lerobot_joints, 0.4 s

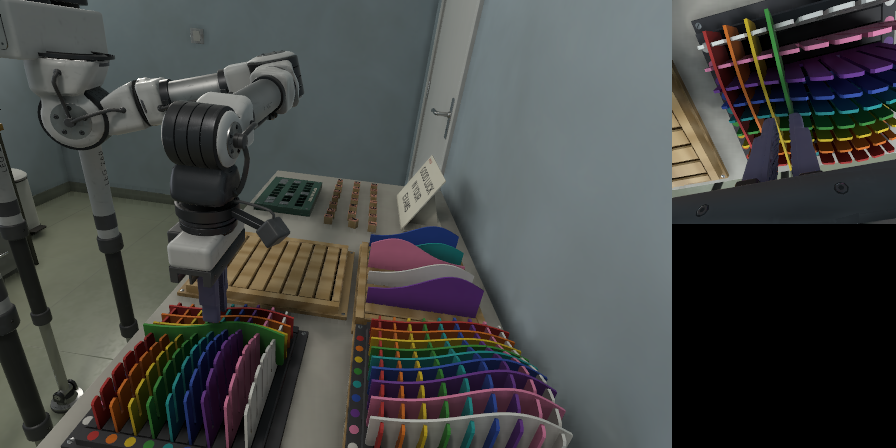R joints -21 105 91 114 77 84 -93, 597 -268 80, 0 1 -100, 1 -100 -1, 12. Torso joints 567. Base. Camera 768 -636 397, -6 90 -43, 99 11 10
{"j1.pos": -20.8, "j2.pos": 105.0, "j3.pos": 90.6, "j4.pos": 114.2, "j5.pos": 76.7, "j6.pos": 83.8, "j7.pos": -93.1, "grip.pos": 11, "t1.pos": 567.2, "forward.pos": 0.0, "left.pos": 0.0, "turn_left.pos": 0.0}

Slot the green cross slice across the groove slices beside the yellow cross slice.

{"j1.pos": -20.9, "j2.pos": 103.8, "j3.pos": 92.5, "j4.pos": 114.5, "j5.pos": 78.5, "j6.pos": 82.4, "j7.pos": -93.2, "grip.pos": 11, "t1.pos": 567.2, "forward.pos": 0.1, "left.pos": 0.0, "turn_left.pos": 0.0}
